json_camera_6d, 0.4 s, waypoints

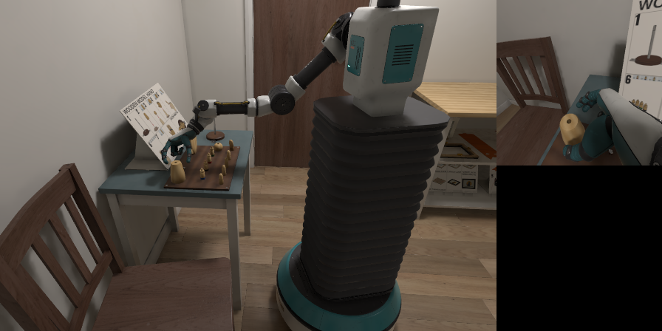R -277 -21 1162, 2 97 -25, -100 2 -1, 72, tips 15 4 124, 24 91 126, 6 91 125, -10 40 66, -22 39 60. Base. Camera 1366, -2 -87 -50
{"arm": {"position": [-0.277, -0.021, 1.162], "rotation": [0.000, -0.250, -0.968, -1.000, 0.022, -0.005], "gripper": 0.072, "thumb": [0.015, 0.004, 0.124], "index": [0.024, 0.091, 0.126], "middle": [0.006, 0.091, 0.125], "ring": [-0.010, 0.040, 0.066], "little": [-0.022, 0.039, 0.060]}, "base": [0.000, 0.000, 0.000]}

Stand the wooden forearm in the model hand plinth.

{"arm": {"position": [-0.279, 0.004, 1.157], "rotation": [-0.009, -0.242, -0.970, -1.000, 0.021, 0.004], "gripper": 0.058, "thumb": [0.015, 0.011, 0.124], "index": [0.024, 0.084, 0.126], "middle": [0.007, 0.082, 0.125], "ring": [-0.010, 0.040, 0.067], "little": [-0.022, 0.039, 0.060]}, "base": [0.000, 0.000, 0.000]}
